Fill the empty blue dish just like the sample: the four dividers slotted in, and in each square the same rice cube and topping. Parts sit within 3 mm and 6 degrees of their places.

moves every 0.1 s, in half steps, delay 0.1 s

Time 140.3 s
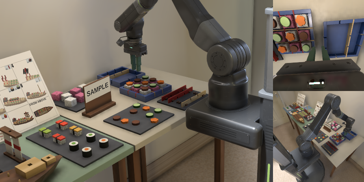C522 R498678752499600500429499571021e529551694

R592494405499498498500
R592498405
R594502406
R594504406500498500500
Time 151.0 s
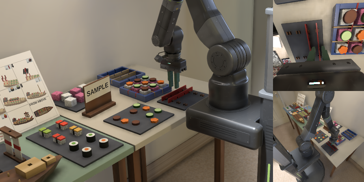C522 R534689714500600500427500569021e535543687

R502526499
R502510499
hold
hold
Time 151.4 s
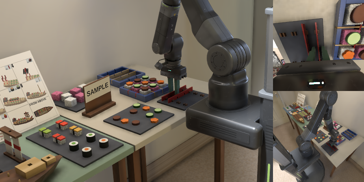C522 R534694714500600500427500569021e533546690

R500500497501500502479
hold
R502498499
hold
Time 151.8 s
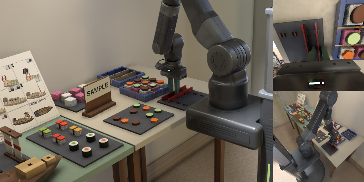C522 R534694714500600500427500569013e533546690

hold
hold
hold
hold
R502472499
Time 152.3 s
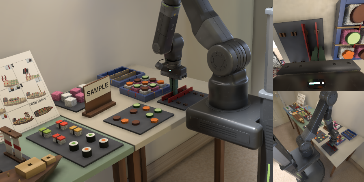C522 R534694714500600500427500569003e533546690

R497446503500502500500
R483436520500518500500
R464440541499538498500
R446450563497550500500
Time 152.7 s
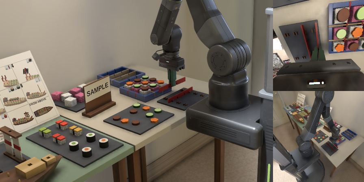C522 R529681718500600500438500579003e540538682

R435462578500554500500
R430474585500556500500
R428482586501556502500
R427490587501556502500
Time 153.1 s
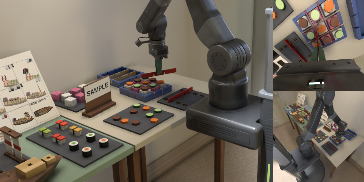C522 R514675737500600500476500597003e537542687

R427494587500556500500
R427500587500556500500
R428504586501556502500
R427508584501556502500
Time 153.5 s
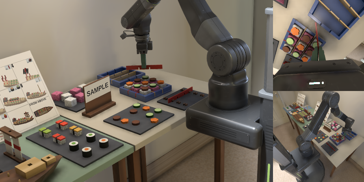C522 R498675757500600499519501598003e529553697

R427514584501556502500
R429526583503556500500
R435534578503556500500
R449542561501548502500
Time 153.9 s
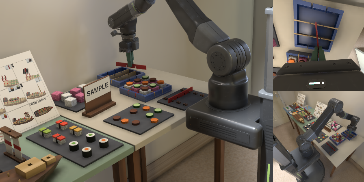C522 R482680775501600500559500581003e519571707

R467542538501536502500
R484526518501518502500
hold
hold
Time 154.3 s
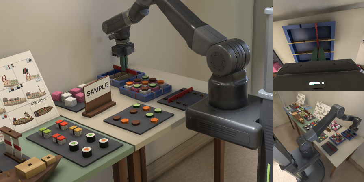C522 R477687781500600500572500570003e516579711

R500498497500500500500
R500500497
hold
R503506500
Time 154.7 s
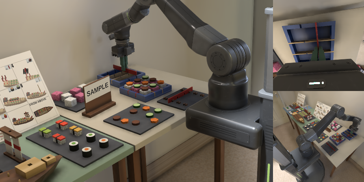C522 R477687781500600500572500570003e516580711

R503510500
R500508500
R497504497
R496506495
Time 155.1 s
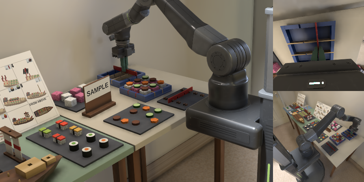C522 R477688781500600500572500570003e516581712

hold
hold
R502504499
R504498502
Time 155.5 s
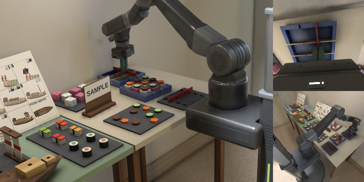C522 R477689781500600500572500570003e515581712

R504498502
R503500500
R500502497
hold
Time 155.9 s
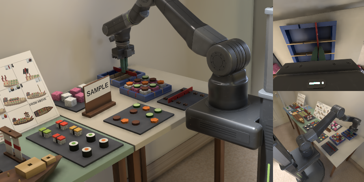C522 R477689781500600500572500570003e516581712

hold
hold
R502502499
R502508499
R502510499
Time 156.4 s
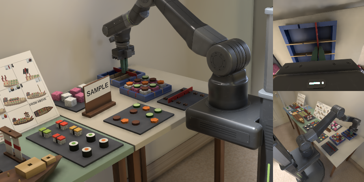C522 R477691781500600500572500570003e515582712

R502508499
R502504499
hold
hold
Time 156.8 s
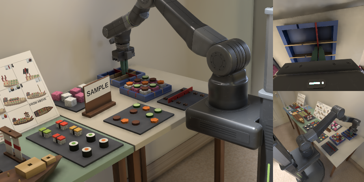C522 R477692781500600500572500570003e515583713

R502506499
R500510497500500500515
R502508499
hold
hold
